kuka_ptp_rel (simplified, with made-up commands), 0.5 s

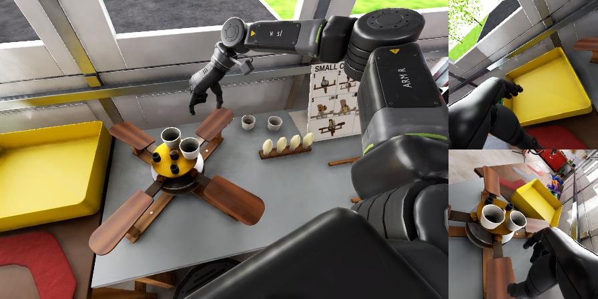R joints 101 47 -111 78 -46 59 113, 517 -213 221, 1 0 -100, 12 99 1, 47, tips 15 4 124, 15 89 125, 6 44 74, -10 40 66, -21 40 59. L joints 117 77 -104 116 77 -69 42, 447 350 325, 0 0 -100, -100 0 0, 96, tips 15 12 123, 21 -106 124, 4 -106 125, -13 -107 122, -28 -104 102. Torso joints 356. Base. Head -28 52. Camera 61 -35 640, 54 -29 -79, -47 -88 0

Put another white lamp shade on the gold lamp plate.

R: PTP_REL {A1 -2.57, A2 7.54, A3 -1.91, A4 -11.11, A5 1.26, A6 -2.03, A7 0.57}
R: GRIP(47.7)
L: PTP_REL {A1 -0.06, A2 -0.02, A3 -0.03, A4 0.02, A5 -0.07, A6 0.05, A7 0.06}
